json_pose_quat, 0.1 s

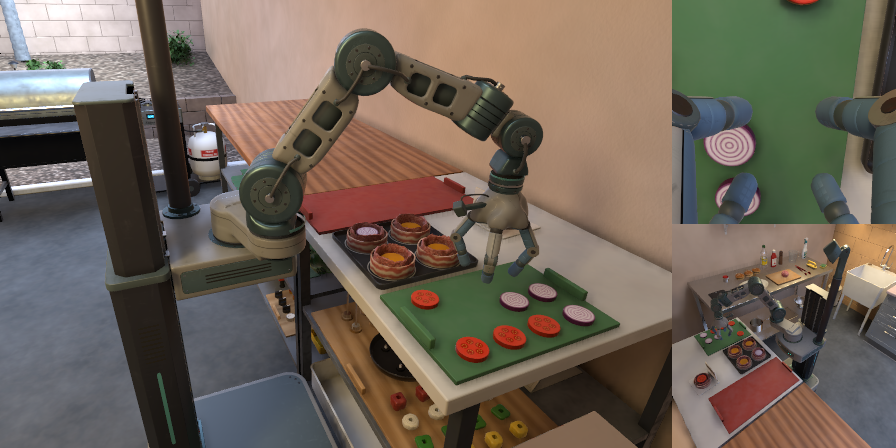R 478 -328 76, -1 1 -100, 70 71 0, 72, tips 0 -45 157, 45 0 157, 0 46 157, -45 0 157. Base. Camera -99 -903 527, 35 83 -44, 92 -39 1
{"arm": {"position": [0.478, -0.328, 0.076], "rotation": [0.005, -0.379, -0.926, -0.002], "gripper": 0.072, "thumb": [0.000, -0.045, 0.157], "index": [0.045, 0.000, 0.157], "middle": [0.000, 0.046, 0.157], "ring": [-0.045, 0.000, 0.157]}, "base": [0.000, 0.000, 0.000]}

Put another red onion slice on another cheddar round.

{"arm": {"position": [0.498, -0.373, 0.065], "rotation": [0.000, -0.379, -0.925, 0.001], "index": [0.046, 0.000, 0.157], "ring": [-0.046, 0.000, 0.157]}}
